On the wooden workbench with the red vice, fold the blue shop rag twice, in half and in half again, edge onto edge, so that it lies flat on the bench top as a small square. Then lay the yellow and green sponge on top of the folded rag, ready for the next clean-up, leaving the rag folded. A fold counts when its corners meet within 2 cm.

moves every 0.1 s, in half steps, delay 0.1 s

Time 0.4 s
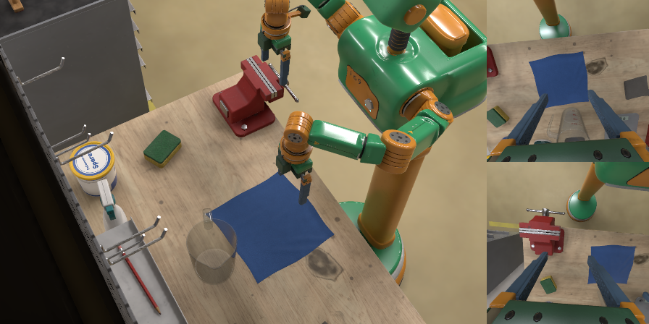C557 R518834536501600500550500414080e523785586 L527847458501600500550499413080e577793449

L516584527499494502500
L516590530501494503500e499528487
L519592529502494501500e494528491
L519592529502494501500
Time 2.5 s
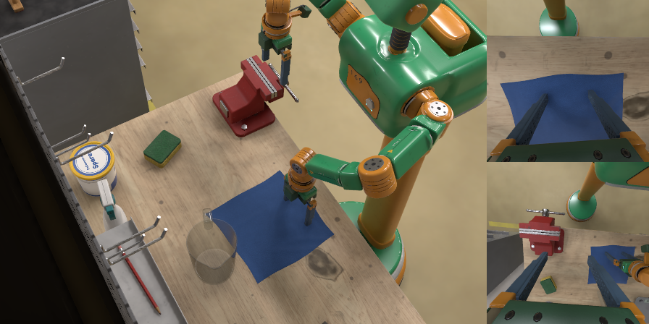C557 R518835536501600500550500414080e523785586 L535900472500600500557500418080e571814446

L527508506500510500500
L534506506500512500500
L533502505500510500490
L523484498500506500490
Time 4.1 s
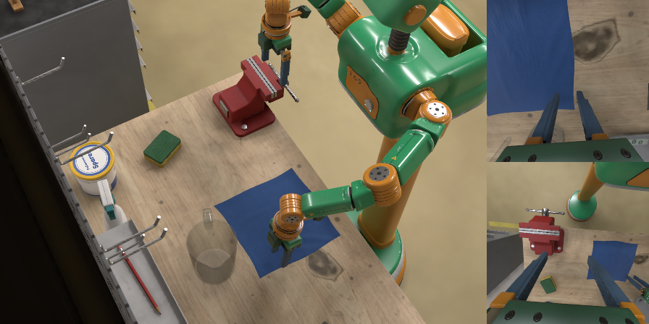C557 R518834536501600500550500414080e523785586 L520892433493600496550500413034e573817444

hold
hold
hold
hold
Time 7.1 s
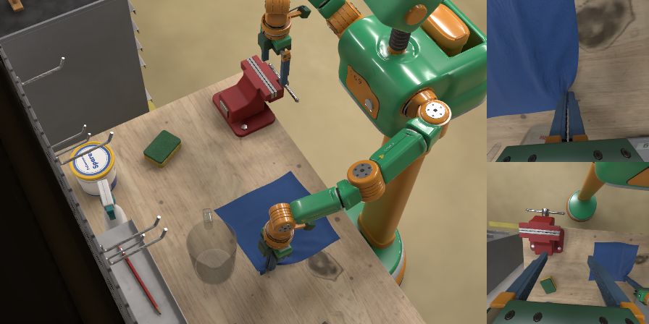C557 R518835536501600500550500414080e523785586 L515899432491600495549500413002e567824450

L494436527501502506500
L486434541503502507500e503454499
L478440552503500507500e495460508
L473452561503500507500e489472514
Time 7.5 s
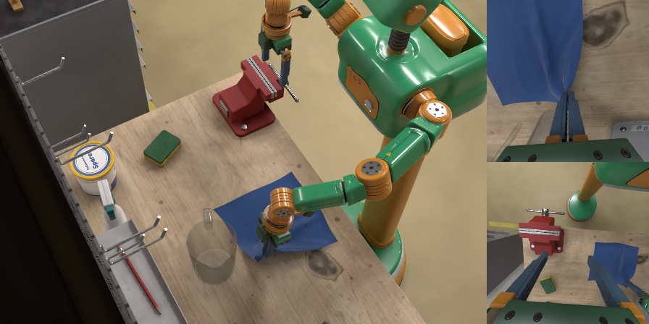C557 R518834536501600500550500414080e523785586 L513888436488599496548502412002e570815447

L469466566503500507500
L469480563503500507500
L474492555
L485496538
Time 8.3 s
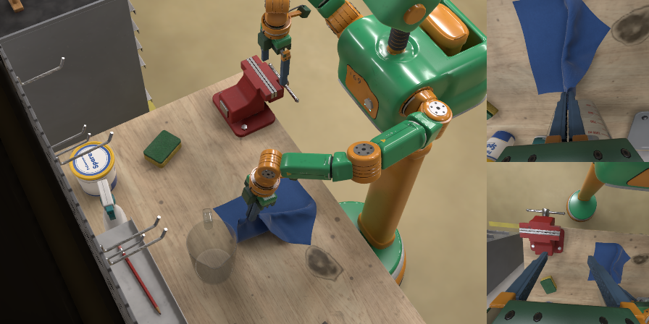C557 R518835536501600500550500414080e523785586 L503878455483598498548506412002e565810453

hold
hold
L490504515501500503500
L478508531498500506500
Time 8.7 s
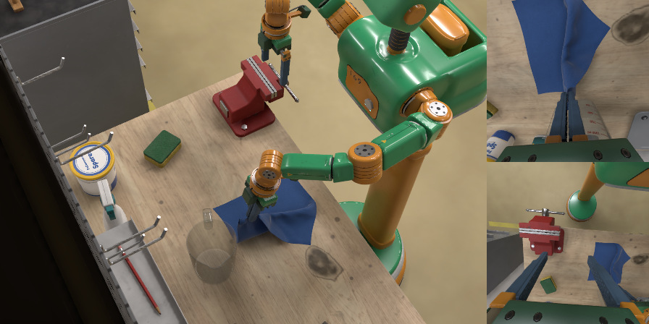C557 R518834536501600500550500414080e523785586 L503878455482598498548507413002e565810453

L467516543496502509500
L462526547496502514500
L462536547495500516500
L468546541495500516500
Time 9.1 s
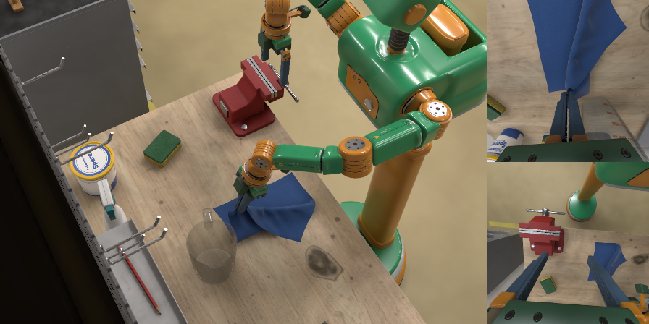C557 R518834536501600500550500414080e523785586 L495883465475597495547508412002e561813458

L476550530497500512500e485528526
L485550519499500509500e489530524
L493542510e492530519
L500532504
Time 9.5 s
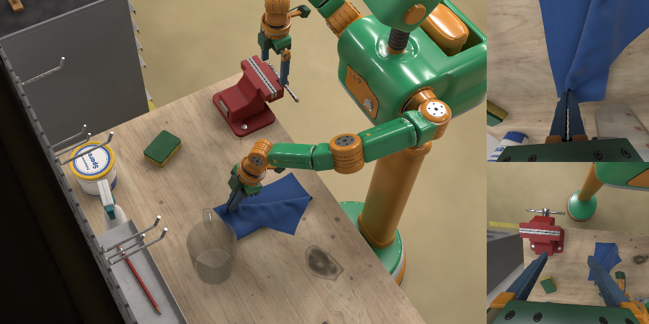C557 R518834536501600500550500414080e523785586 L490892471468594493546509412002e557819464

L503518502
L504506500499502502524
hold
L506498499500500500500
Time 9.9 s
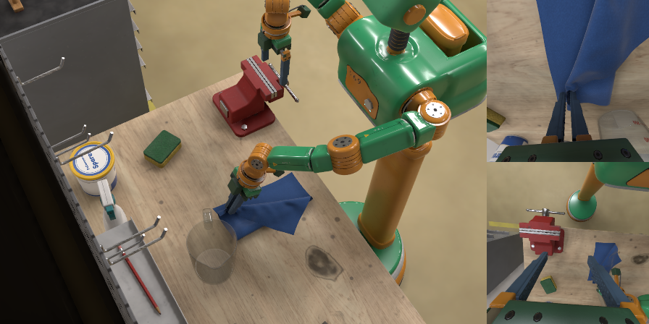C557 R518834536501600500550500414080e523785586 L489897471467594493545509411019e557822466

hold
L504496500500500500508
L511480502
L521462501500504500500
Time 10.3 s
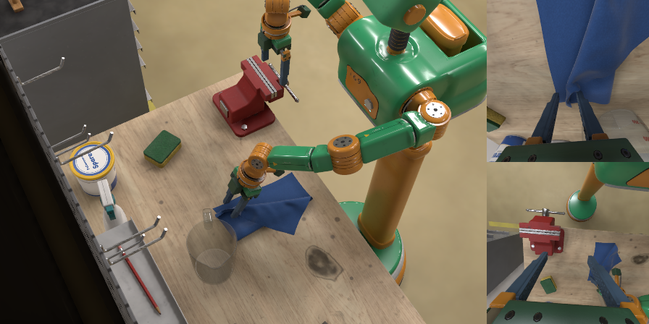C557 R518835536501600500550500414080e523785586 L489897471467594493545509411034e557822466

L542454494497518493500
L562460485493534486500
L572476477490544482500
L572492473490550479500e527482465
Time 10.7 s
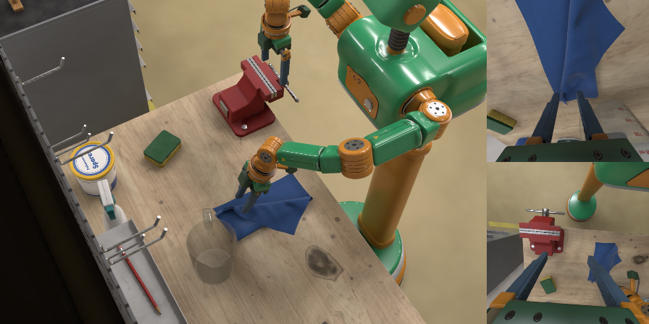C557 R518835536501600500550499414080e523785586 L499888470472596494530503405034e561813458

L571498472492552478500e524488470
L570500474494554477500e525492473
L570500474495554478500
L570502474497554479500
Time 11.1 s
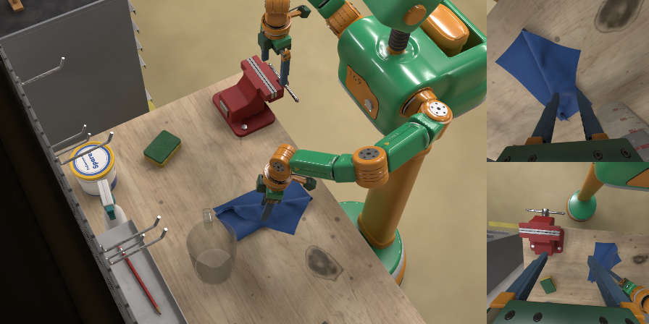C557 R518834536501600500550499414080e523785586 L514887464486599497491496400034e567810450

L570508474499550480500
L563514476499542483500
L543524485500530488500
L522530492501520491500
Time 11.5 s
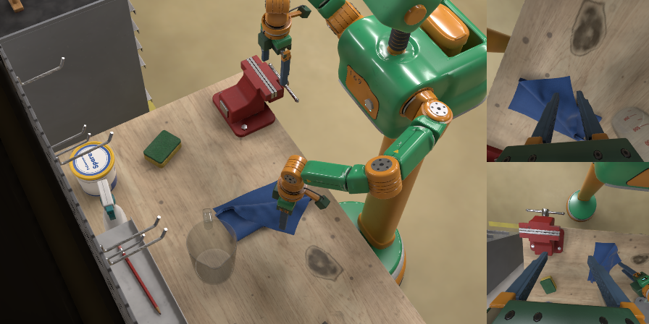C557 R518834536501600500550500414080e523785586 L526889459496600500461498408034e574810444

L508520498
hold
L502500501
hold
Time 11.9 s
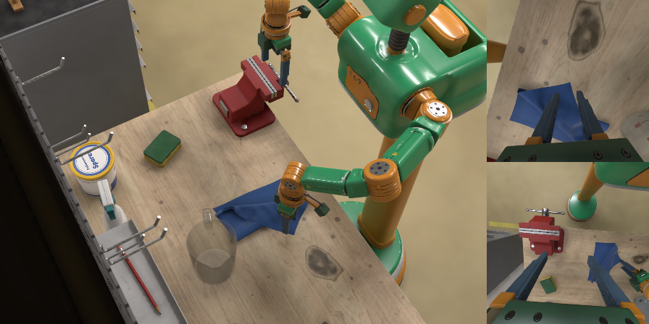C557 R518835536501600500550500414080e523785586 L528893458500600500453500412034e574813444

L503502499
L502516501500490500500
L500530500500480500500
L500536500500478500500
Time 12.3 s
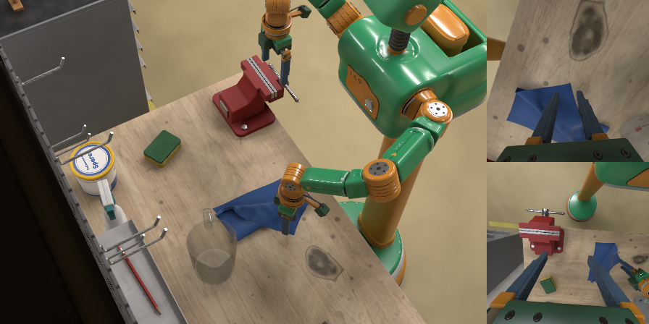C557 R518834536501600500550500414080e523785586 L528895458500600500457501410034e573814444

L502532501499480502491
L503518502
L503506502500496500491
hold
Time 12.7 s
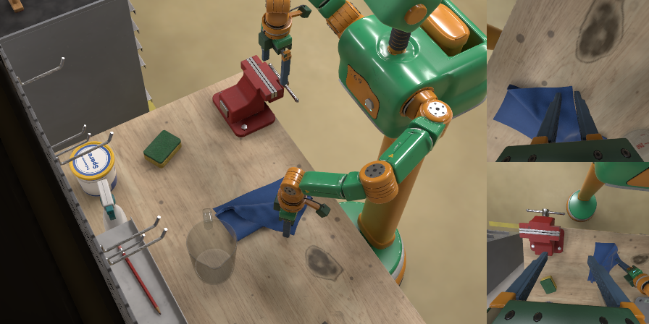C557 R518834536501600500550500414080e523785586 L528900458500600500468500405018e572817445

L502506501500500500491
hold
L503506499499502502495
L502506501
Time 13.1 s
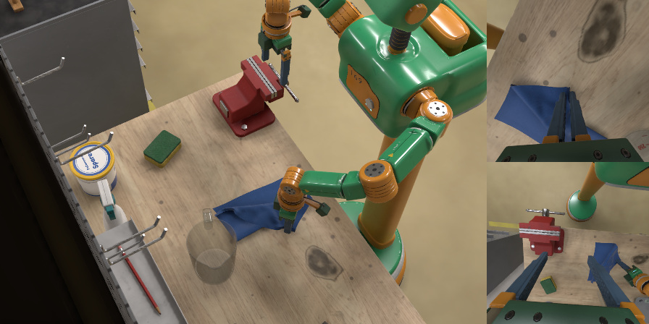C557 R518835536501600500550500414080e523785586 L528900459500600500468501405007e572817445

L503506502500500500500
L504508505e498498503
L504506505e495498504
L504502505
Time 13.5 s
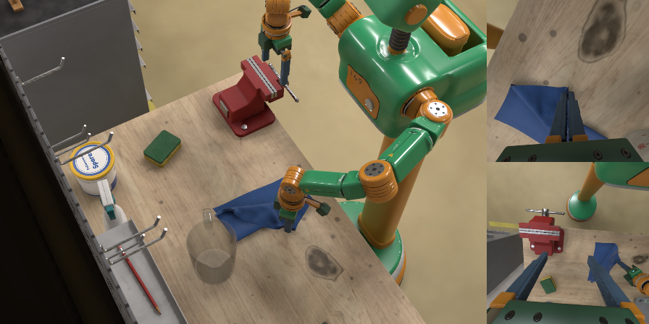C557 R518834536501600500550500414080e523785586 L528900459500600500468500405002e572816445

L504494505500500500500
L503474509500492500500
L505454515500480500500
L505444529500466500500
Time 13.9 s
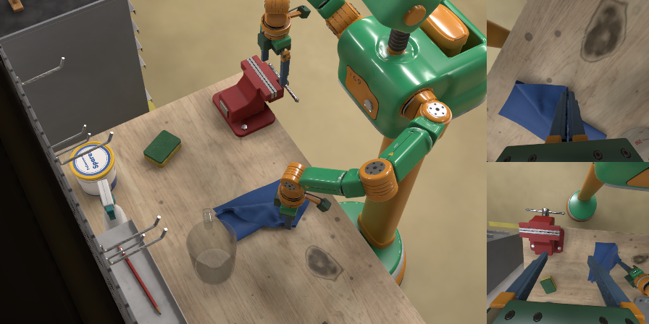C557 R518835536501600500550500414080e523785586 L528898460500600500471500404002e572815445

L505442544500456500500
L504452557503452499500e487462520
L504464567503452499500e481470526
L504480567503460499500e478482526
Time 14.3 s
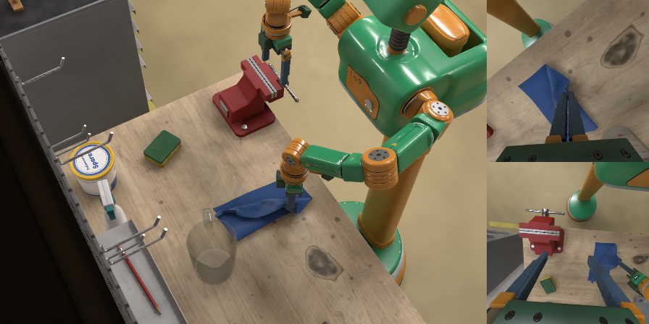C557 R518834536501600500550500414080e523785586 L529885470500600500505500400002e571806447

L505492558502470501500
L503498535502484501500
hold
hold
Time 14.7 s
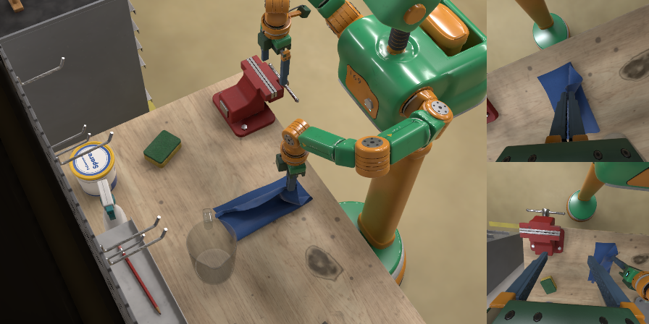C557 R518835536501600500550500414080e523785586 L529883480500600499523500403002e568803452

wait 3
L503500499
hold
hold
L502504518500492500500
